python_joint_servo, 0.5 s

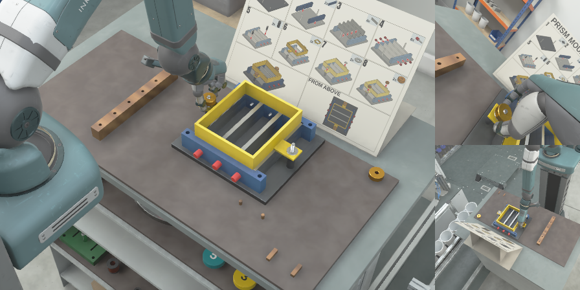R joints -3 52 120 -29 -1, 547 42 82, -1 -1 -100, 100 6 -1, 20, tips 13 23 125, 17 71 126, 6 45 69. Torso joints 836. Base. Camera -243 -624 1079, 52 42 -74, 63 -78 0
arm.servo_j([-0.055, 0.913, 2.091, -0.502, -0.010])
arm.gripper.move(0.020)
arm.move_thumb(0.013, 0.023, 0.125)
arm.move_index(0.017, 0.071, 0.126)
arm.move_middle(0.006, 0.045, 0.069)
torso.move(0.836)
base.move(0.000, 0.000, 0.000)

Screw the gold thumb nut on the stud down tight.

arm.gripper.move(0.000)
arm.move_thumb(0.007, 0.043, 0.123)
arm.move_index(0.027, 0.051, 0.122)
arm.move_middle(0.006, 0.045, 0.068)
